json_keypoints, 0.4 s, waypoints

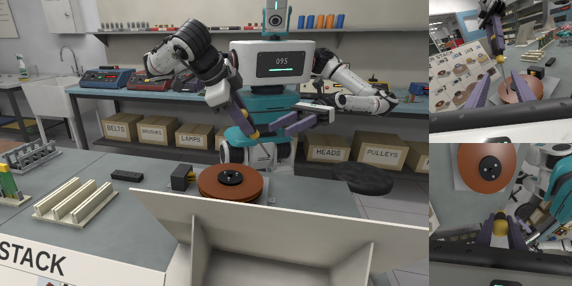R 491 -258 248, -20 57 -80, -85 29 43, 29. L 451 -141 210, 35 -92 -16, -94 -34 -10, 52. Base. Camera 1046 -474 463, -89 20 -41, 22 97 -1
{"right": {"points": [515.3, -326.4, 343.3, 511.7, -265.3, 237.3, 470.2, -251.0, 258.0]}, "left": {"points": [408.6, -30.8, 229.4, 417.4, -153.8, 206.8, 484.6, -129.2, 213.7]}, "base": [0.0, 0.0, 0.000]}

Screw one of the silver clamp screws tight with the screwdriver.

{"right": {"points": [515.4, -305.7, 358.9, 513.1, -262.5, 245.3, 476.0, -274.3, 248.3]}, "left": {"points": [408.4, -30.7, 228.4, 417.1, -153.7, 206.2, 484.3, -129.1, 213.1]}}
